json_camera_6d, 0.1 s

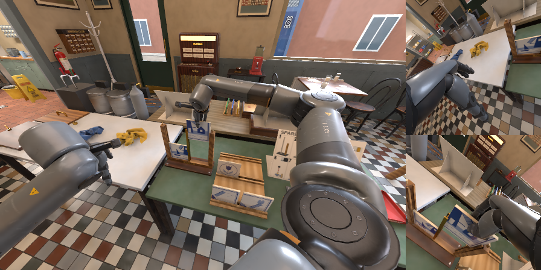R -25 -59 706, -7 76 65, 12 -64 76, 2, tips 16 36 123, 24 55 125, 6 54 124, -13 51 121. L -321 112 454, 0 79 61, 53 52 -67, 96, tips 17 13 122, 29 -106 123, 6 -107 125, -18 -107 121. Base. Head -32 38. Camera 727, 0 -79 -61
{"right": {"position": [-0.025, -0.059, 0.706], "rotation": [-0.990, -0.133, 0.051, 0.125, -0.638, 0.760], "gripper": 0.002, "thumb": [0.016, 0.036, 0.123], "index": [0.024, 0.055, 0.125], "middle": [0.006, 0.054, 0.124], "ring": [-0.013, 0.051, 0.121]}, "left": {"position": [-0.321, 0.112, 0.454], "rotation": [0.847, -0.325, 0.421, 0.532, 0.517, -0.670], "gripper": 0.096, "thumb": [0.017, 0.013, 0.122], "index": [0.029, -0.106, 0.123], "middle": [0.006, -0.107, 0.125], "ring": [-0.018, -0.107, 0.121]}, "base": [0.000, 0.000, 0.000], "head": [-0.561, 0.657]}

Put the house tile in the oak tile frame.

{"right": {"position": [-0.025, -0.018, 0.737], "rotation": [-0.990, -0.135, 0.051, 0.126, -0.638, 0.760], "gripper": 0.000, "thumb": [0.022, 0.071, 0.105], "index": [0.022, 0.034, 0.114], "middle": [0.006, 0.043, 0.119], "ring": [-0.012, 0.045, 0.118]}, "left": {"position": [-0.321, 0.112, 0.454], "rotation": [0.847, -0.326, 0.421, 0.532, 0.517, -0.670], "gripper": 0.096, "thumb": [0.017, 0.013, 0.122], "index": [0.029, -0.106, 0.123], "middle": [0.006, -0.107, 0.125], "ring": [-0.018, -0.107, 0.121]}, "base": [0.000, 0.000, 0.000], "head": [-0.559, 0.658]}
